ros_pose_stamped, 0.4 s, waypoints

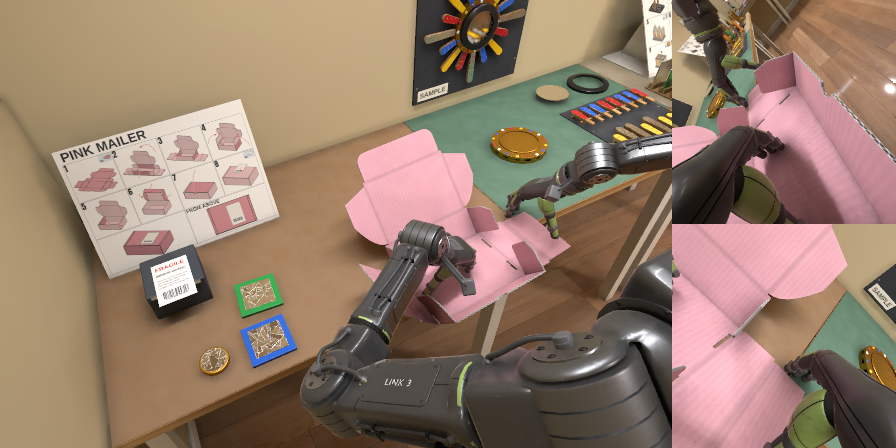R 486 -224 22, -12 -3 -99, 97 21 -13, 96, tips 15 -12 123, 21 105 124, 4 106 125, -13 107 121, -28 105 102. L 443 32 17, 17 4 -98, -16 99 2, 96, tips 15 12 123, 21 -101 125, 4 -106 125, -12 -107 122, -28 -105 102. Base. Camera -31 450 786, 67 -25 -70, -42 -91 -8
right_pose: {position: {x: 0.4856, y: -0.2242, z: 0.0218}, orientation: {x: -0.626, y: -0.777, z: 0.049, w: 0.040}}
right_gripper: {position: 0.0960}
right_thumb: {thumb_x: 0.0149, thumb_y: -0.0121, thumb_z: 0.1230}
right_index: {index_x: 0.0209, index_y: 0.1055, index_z: 0.1243}
right_middle: {middle_x: 0.0039, middle_y: 0.1065, middle_z: 0.1252}
right_ring: {ring_x: -0.0128, ring_y: 0.1066, ring_z: 0.1213}
right_little: {little_x: -0.0282, little_y: 0.1046, little_z: 0.1021}
left_pose: {position: {x: 0.4430, y: 0.0325, z: 0.0172}, orientation: {x: -0.077, y: 0.993, z: 0.015, w: 0.087}}
left_gripper: {position: 0.0960}
left_thumb: {thumb_x: 0.0151, thumb_y: 0.0121, thumb_z: 0.1230}
left_index: {index_x: 0.0207, index_y: -0.1013, index_z: 0.1251}
left_middle: {middle_x: 0.0042, middle_y: -0.1064, middle_z: 0.1254}
left_ring: {ring_x: -0.0125, ring_y: -0.1065, ring_z: 0.1218}
left_little: {little_x: -0.0284, little_y: -0.1046, little_z: 0.1021}
base: {forward: 0.0000, left: 0.0000, turn_left: 0.000}

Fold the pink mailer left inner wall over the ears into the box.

right_pose: {position: {x: 0.4577, y: -0.2260, z: 0.0176}, orientation: {x: -0.626, y: -0.777, z: 0.049, w: 0.040}}
right_thumb: {thumb_x: 0.0150, thumb_y: -0.0115, thumb_z: 0.1235}
right_index: {index_x: 0.0210, index_y: 0.1055, index_z: 0.1246}
right_middle: {middle_x: 0.0040, middle_y: 0.1065, middle_z: 0.1253}
right_little: {little_x: -0.0282, little_y: 0.1043, little_z: 0.1022}
left_pose: {position: {x: 0.4404, y: 0.0367, z: 0.0070}, orientation: {x: -0.074, y: 0.993, z: 0.037, w: 0.081}}
left_gripper: {position: 0.0863}
left_thumb: {thumb_x: 0.0158, thumb_y: 0.0121, thumb_z: 0.1231}
left_index: {index_x: 0.0239, index_y: -0.0908, index_z: 0.1274}
left_middle: {middle_x: 0.0042, middle_y: -0.1062, middle_z: 0.1254}
left_ring: {ring_x: -0.0125, ring_y: -0.1067, ring_z: 0.1218}
left_little: {little_x: -0.0284, little_y: -0.1047, little_z: 0.1022}
base: {forward: 0.0000, left: 0.0001, turn_left: 0.000}
